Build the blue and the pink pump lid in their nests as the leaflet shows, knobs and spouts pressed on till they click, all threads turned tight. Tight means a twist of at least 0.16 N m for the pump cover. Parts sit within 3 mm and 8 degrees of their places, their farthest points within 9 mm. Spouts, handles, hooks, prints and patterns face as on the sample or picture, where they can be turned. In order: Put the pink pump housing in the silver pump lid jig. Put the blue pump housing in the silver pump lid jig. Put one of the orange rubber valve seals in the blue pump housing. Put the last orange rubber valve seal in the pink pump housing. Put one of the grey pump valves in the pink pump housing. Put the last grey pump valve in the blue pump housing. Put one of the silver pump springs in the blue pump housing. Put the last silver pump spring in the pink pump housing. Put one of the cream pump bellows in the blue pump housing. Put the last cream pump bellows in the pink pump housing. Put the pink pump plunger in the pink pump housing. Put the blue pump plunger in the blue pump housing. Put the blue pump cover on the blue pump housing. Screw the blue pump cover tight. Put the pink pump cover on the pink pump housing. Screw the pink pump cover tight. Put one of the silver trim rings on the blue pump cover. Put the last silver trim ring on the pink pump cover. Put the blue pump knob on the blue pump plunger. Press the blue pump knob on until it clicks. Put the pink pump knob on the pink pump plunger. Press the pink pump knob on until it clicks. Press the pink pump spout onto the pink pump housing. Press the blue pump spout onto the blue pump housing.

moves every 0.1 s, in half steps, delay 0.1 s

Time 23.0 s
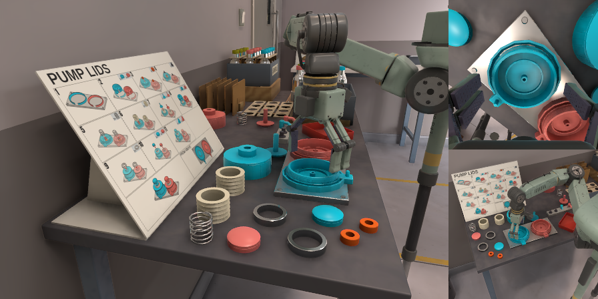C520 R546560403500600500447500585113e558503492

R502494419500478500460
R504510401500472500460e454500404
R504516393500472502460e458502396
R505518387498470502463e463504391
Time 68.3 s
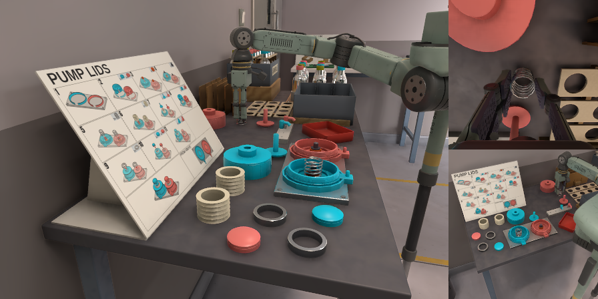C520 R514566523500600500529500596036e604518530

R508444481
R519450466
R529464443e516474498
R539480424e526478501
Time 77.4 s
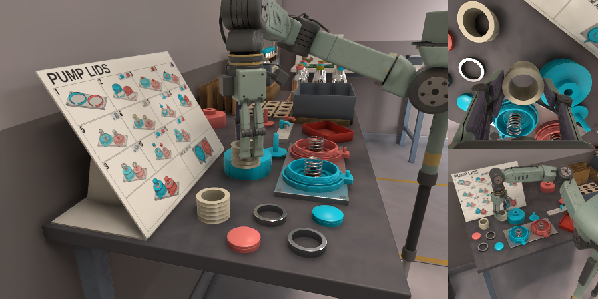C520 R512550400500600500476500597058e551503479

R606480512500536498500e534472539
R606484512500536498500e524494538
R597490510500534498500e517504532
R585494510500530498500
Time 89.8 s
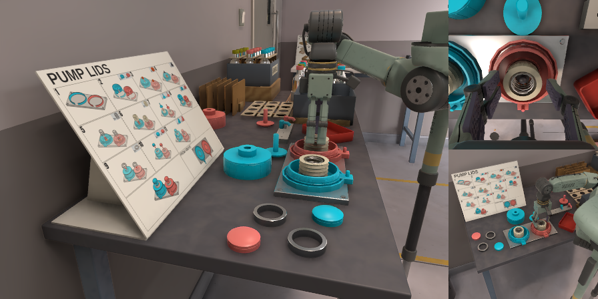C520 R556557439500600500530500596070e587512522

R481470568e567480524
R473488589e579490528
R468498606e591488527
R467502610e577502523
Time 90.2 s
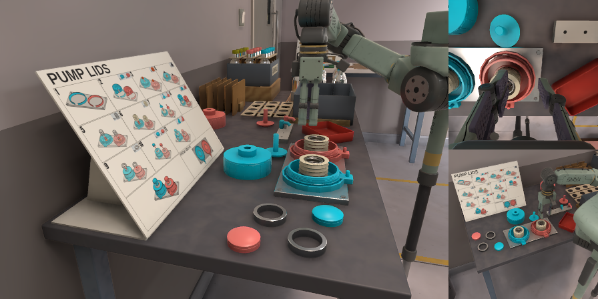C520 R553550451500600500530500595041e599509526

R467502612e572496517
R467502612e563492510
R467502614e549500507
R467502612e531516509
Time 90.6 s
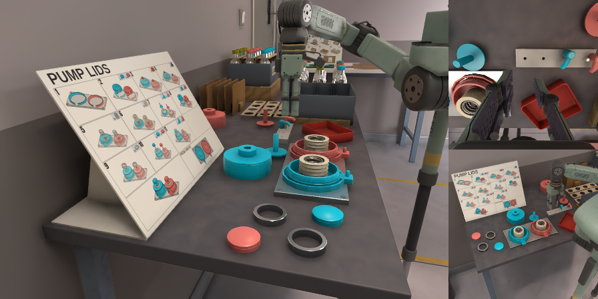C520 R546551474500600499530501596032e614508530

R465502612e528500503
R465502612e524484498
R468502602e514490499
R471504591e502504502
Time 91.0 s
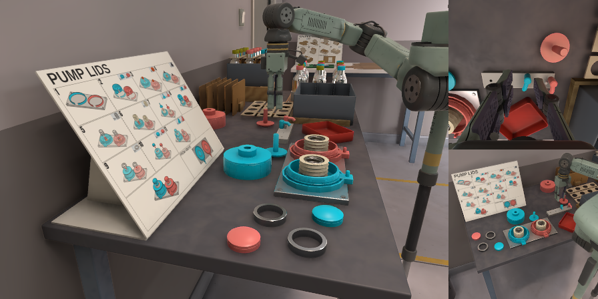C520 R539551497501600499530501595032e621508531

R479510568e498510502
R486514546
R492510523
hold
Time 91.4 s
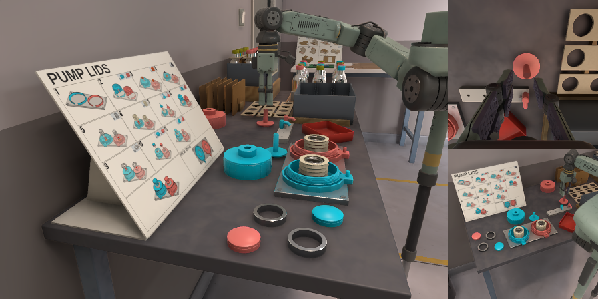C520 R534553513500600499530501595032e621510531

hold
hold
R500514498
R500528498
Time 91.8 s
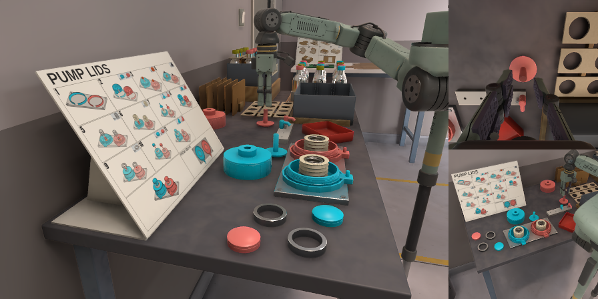C520 R534553514500600500530500596032e621510531

R500536498
R498534500
R500530500
R500528500e502506502
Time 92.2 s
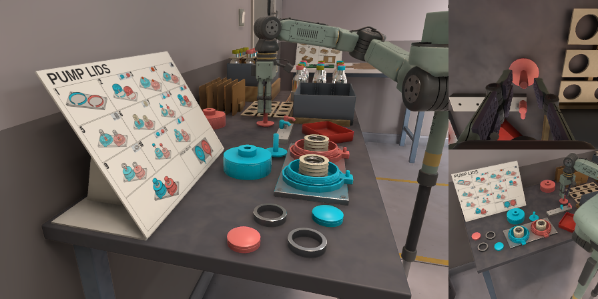C520 R534559513500600500530500596032e621514532

R500516500e504502502
hold
R500500500
R500500500500500500476
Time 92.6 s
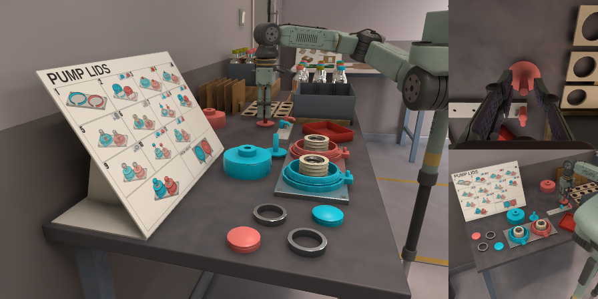C520 R534563513500600500530500596032e621515533

hold
hold
hold
hold
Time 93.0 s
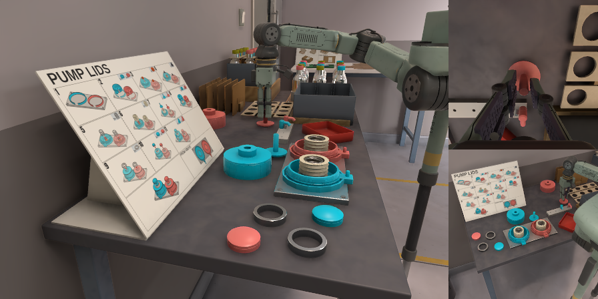C520 R534563513500600500530500596016e621515533

hold
hold
hold
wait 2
R500480500
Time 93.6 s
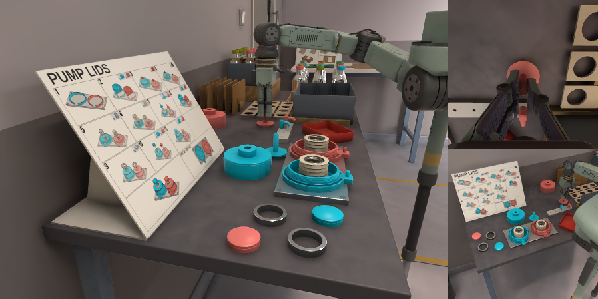C520 R534563513500600500530500596012e621515533

R502458498
R505440487
R508436475e499464490
R512448457e499466490
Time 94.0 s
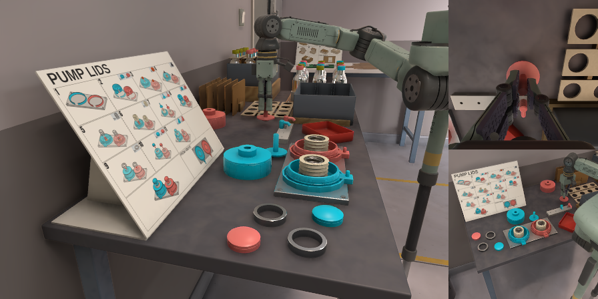C520 R534556512500600500530500596012e621512532

R518464438e501472492
R524478419e499476492
R527482407e497478492
R530486397e491478491
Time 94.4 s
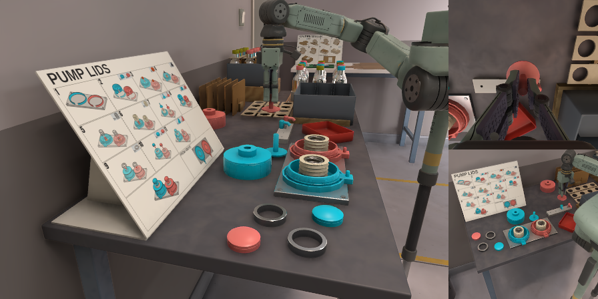C520 R538547501500600501530500595012e621505530

R530488397e487474489
R532488396e481474488
R532488396e477472486
R530490397e472470483
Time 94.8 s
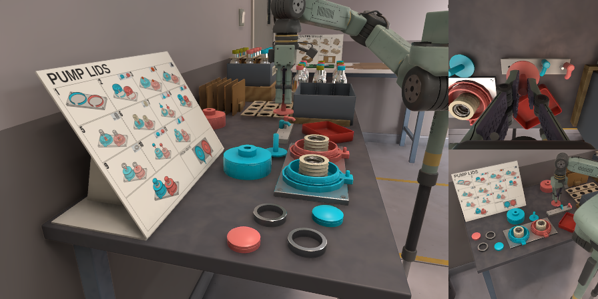C520 R544545479500600501530499596012e619500528

R530488395e454484484
R530488397e440496486
R530488397e426504485
R527490405e426502481
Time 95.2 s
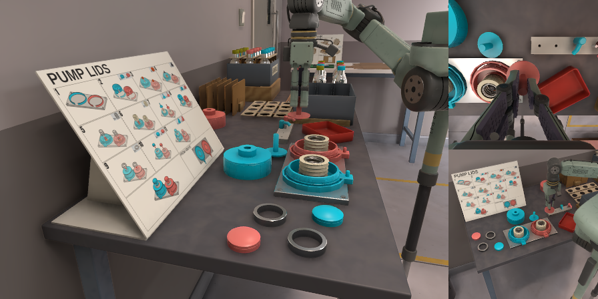C520 R551542458500600501530499596012e610496524

R526494415e435496476
R520502436e446502479
R512506459e455516488
R506506477e469518495
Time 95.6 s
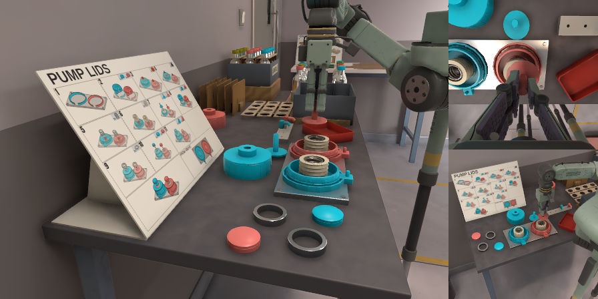C520 R556541441500600501530499596012e597495520

hold
hold
hold
R498518500
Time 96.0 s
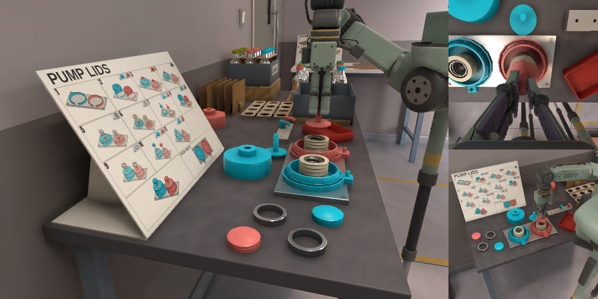C520 R557542438500600500530500596012e593497519

R498534500
R498536502
R500528502
R500522500
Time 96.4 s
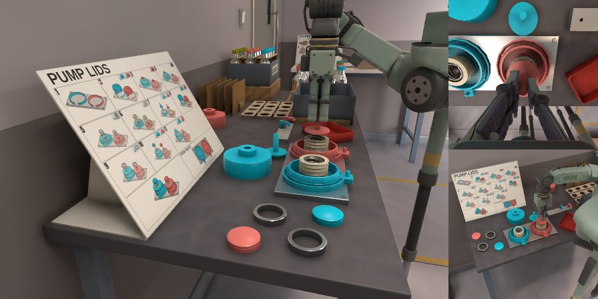C520 R556547438500600500530500596012e592499520

R500520500
hold
R500504500
hold
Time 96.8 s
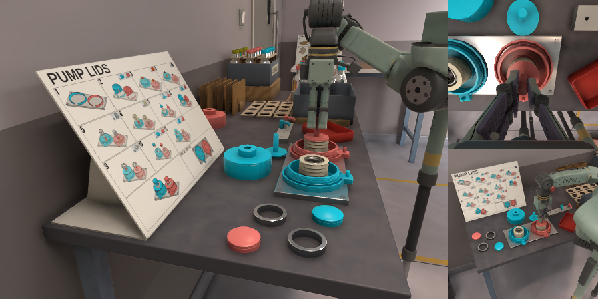C520 R556551438500600500530500596012e592501521

hold
R500500500500500500514
hold
hold
hold
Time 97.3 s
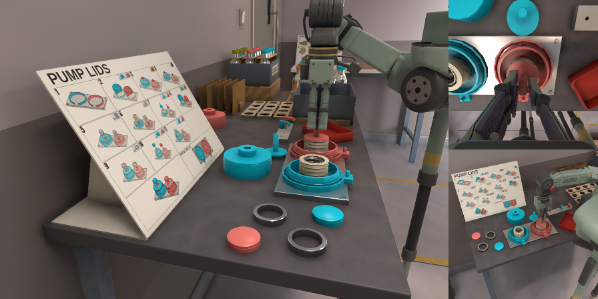C520 R556551438500600500530500595019e592501521

hold
hold
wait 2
R500478500
R500456500500500500506
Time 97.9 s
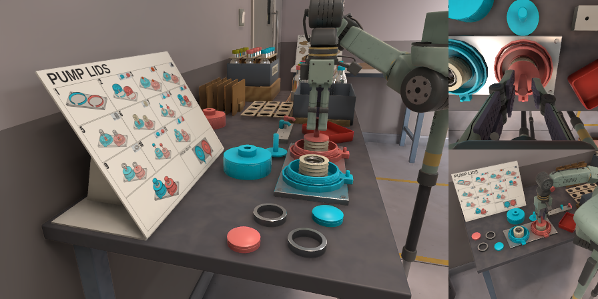C520 R556551438500600500530500596026e592501521

R494442501
R486448503
R475470509
R461496512e491498495
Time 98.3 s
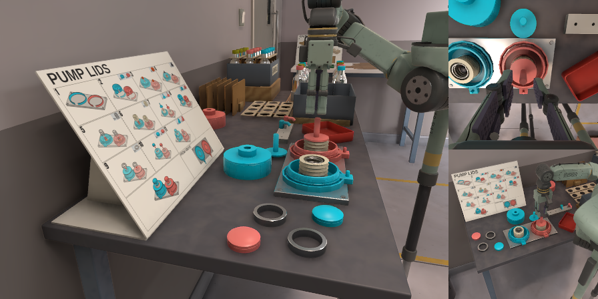C520 R554540439500600500530500596032e592498519

R443522516e484510498
R432538519e478520498
R426546521e474526499
R432546521
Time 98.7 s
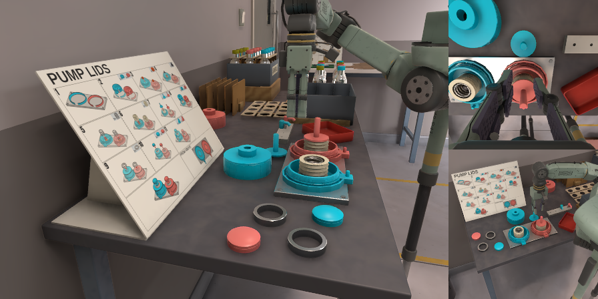C520 R542545442501600500530500595032e589500518

R447542515
R463536512
R482520506
R494506501
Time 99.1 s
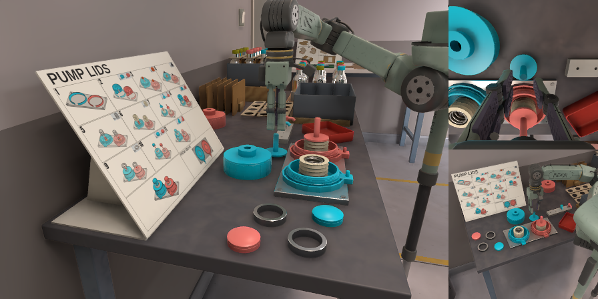C520 R533553445501600500530500596032e584505518

hold
R500500500
hold
hold
R500514500
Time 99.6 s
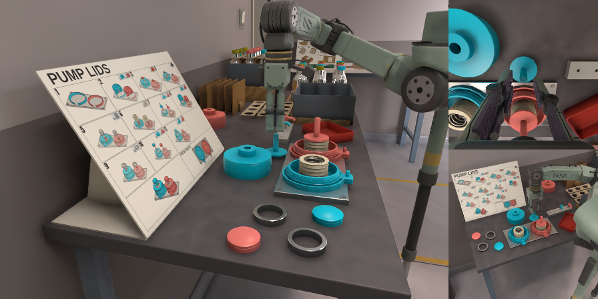C520 R532553445500600500530500596032e584505518

R500528500
R500536500
R500534500
R500530500
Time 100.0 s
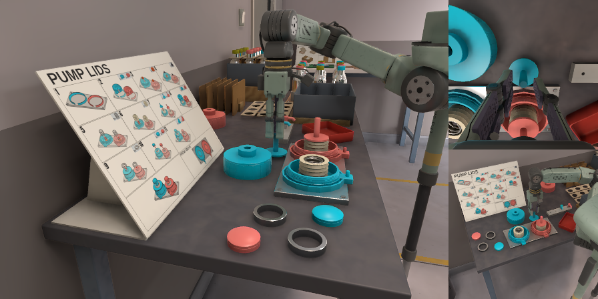C520 R532559445500600500530500595032e584508519

R502528500e500508502
Re502502502
R500506500
hold
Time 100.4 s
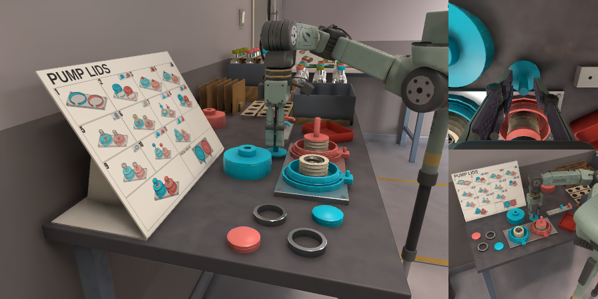C520 R533563445500600500530500596032e584510519

R500500500500500500476
hold
hold
hold
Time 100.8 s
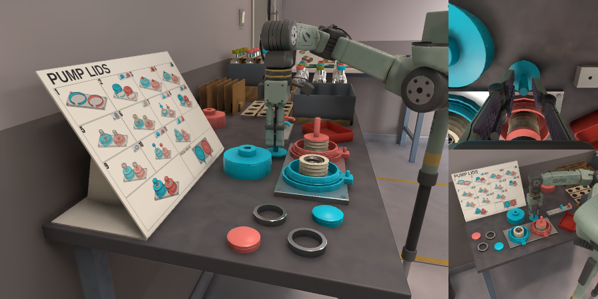C520 R532563445500600500530500596023e584510519

hold
hold
hold
hold
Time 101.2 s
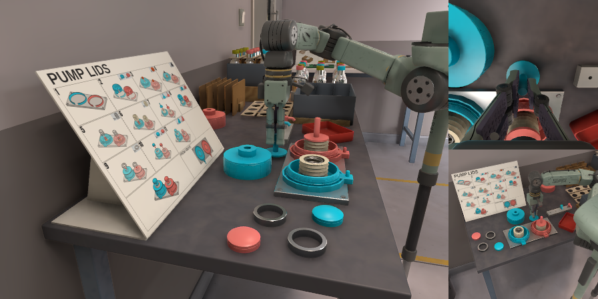C520 R532563445500600500530500596012e584510519

hold
hold
R500480500
R500456500
R501436494
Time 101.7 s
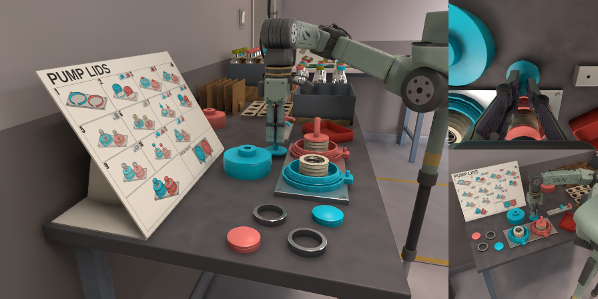C520 R532561445500600500530500595011e584509519

R504430483e496460482
R512438463e487456473
R520456442e477460466
R524472421e464466457
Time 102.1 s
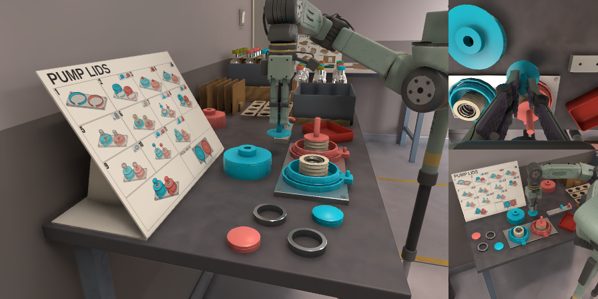C520 R534548440500600500530500595011e583502516

R529478405e451472449
R532482398e434494442
R534482398e433496436
R529486409e444494437
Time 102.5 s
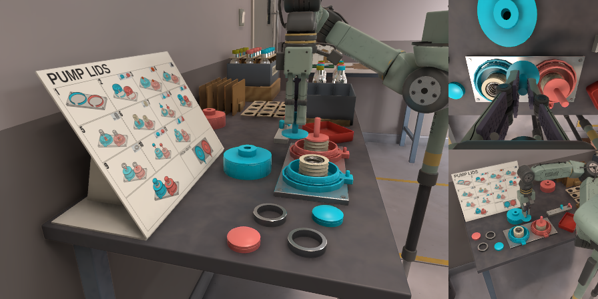C520 R540543421500600501530500596011e573497506

R526488419e446506441
R520498438e455512452
R514506458
R508506479
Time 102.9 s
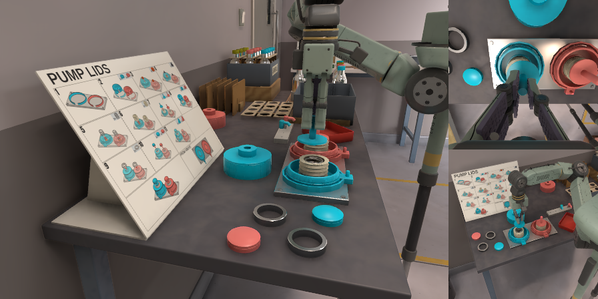C520 R545542405500600500530500595011e562497493

hold
hold
hold
hold
